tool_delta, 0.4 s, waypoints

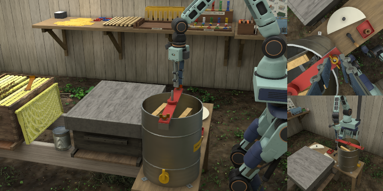R 160 594 1517, 0 100 -1, 62 0 78, 25. Base. Camera 1000, -1 40 92, 100 2 0

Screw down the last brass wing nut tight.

R500499500500500459475
